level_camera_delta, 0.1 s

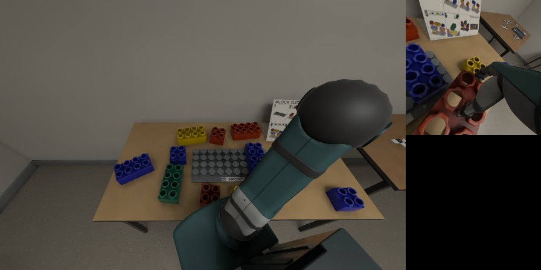R 394 668 334, -25 97 7, 92 21 32, 83, tips 15 -1 125, 21 96 125, 4 97 125. Base. Camera 856, 0 75 66, 100 0 0

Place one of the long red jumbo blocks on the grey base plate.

R456499534499481500485t500517501i500487501m500492500 B500500500
